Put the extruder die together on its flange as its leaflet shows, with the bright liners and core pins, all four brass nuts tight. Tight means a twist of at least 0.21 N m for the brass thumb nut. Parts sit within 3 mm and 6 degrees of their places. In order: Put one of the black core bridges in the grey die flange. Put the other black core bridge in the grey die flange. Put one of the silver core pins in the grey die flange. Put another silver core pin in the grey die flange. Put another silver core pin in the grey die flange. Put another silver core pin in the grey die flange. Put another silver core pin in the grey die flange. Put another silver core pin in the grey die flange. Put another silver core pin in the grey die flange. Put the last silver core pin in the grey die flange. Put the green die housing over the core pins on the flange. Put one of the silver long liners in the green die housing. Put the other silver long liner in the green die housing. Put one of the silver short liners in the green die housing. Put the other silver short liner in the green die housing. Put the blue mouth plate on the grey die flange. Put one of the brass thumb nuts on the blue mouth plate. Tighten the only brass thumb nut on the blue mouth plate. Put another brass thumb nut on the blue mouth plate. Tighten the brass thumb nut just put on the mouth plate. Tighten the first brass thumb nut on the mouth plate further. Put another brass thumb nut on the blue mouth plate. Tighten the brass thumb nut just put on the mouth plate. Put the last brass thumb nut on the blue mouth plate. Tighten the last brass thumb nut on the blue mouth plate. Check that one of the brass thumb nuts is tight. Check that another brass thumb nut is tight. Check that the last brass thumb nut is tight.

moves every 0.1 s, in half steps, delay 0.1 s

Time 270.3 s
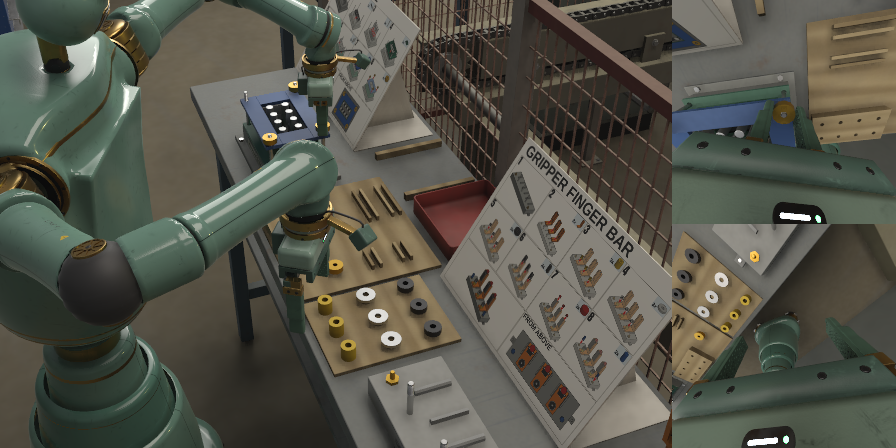C537 R488710476500600500474500403110e434658427 L490737633500600500487500401029e432672676

L498498501502616499500
L500498500501616497500
L500498500501616497500
L500498500501616497500
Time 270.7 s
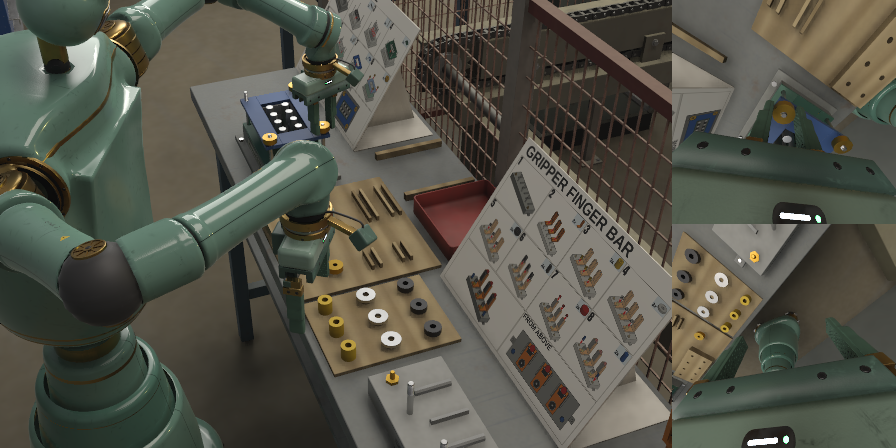C537 R488710476500600500474500403110e434658427 L490737633500600500417499444029e432673676

L500498500501614497500
L500498500501616497500e500502500
L501498502501614497500
L501498502501616497500
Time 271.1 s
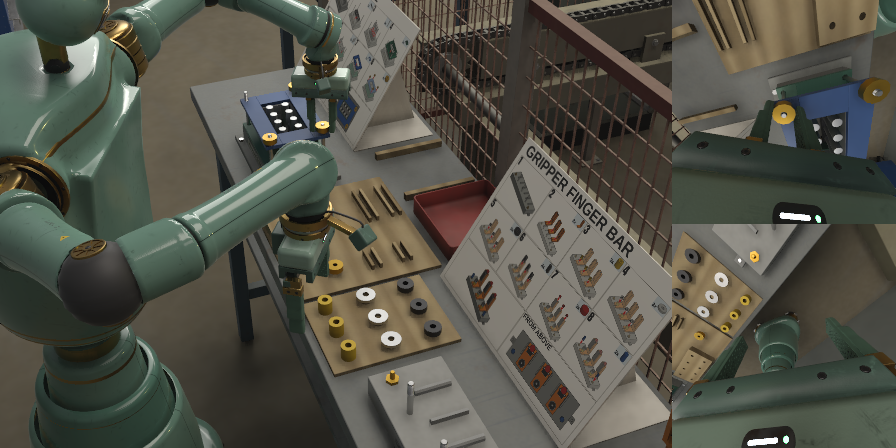C537 R488710476500600500474500403110e434658427 L490737633499600500403499525029e432675676

L501498502501616497500
L501498502500614496500
L501498502500614496500
L501498502501616497500e500500500
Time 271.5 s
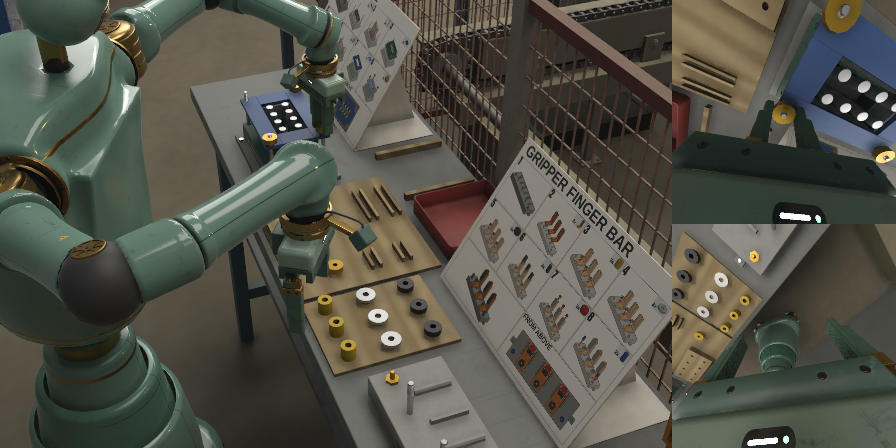C537 R488710476500600500474500403110e434658427 L489737633499600500446499584029e432676677

L500498500501616497500
L502498499501616497500
L502498499501600497514
L500498500500520500508
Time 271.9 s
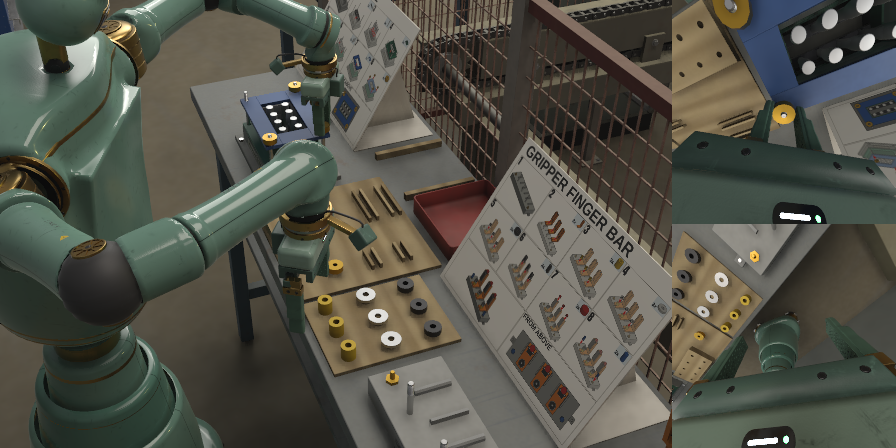C537 R488710476500600500474500403110e435658427 L489737633500600500536500593029e432677677

L500500500500438500500
L500500500500394500500
L498500501498384501500e500490500
L498500501498384501500
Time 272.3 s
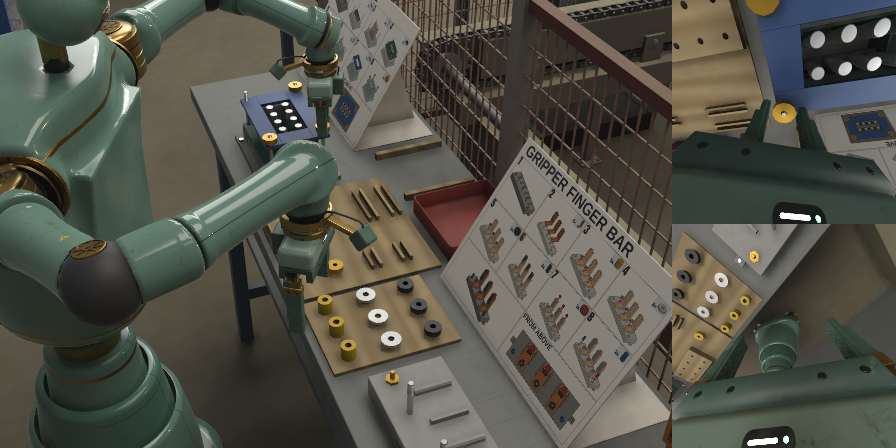C537 R488710476500600500474500403110e434658427 L490737633500600500494500600037e432677677

L500498500500382500500
L497500499500384500500
L497498499498386501500
L500498500498386501500
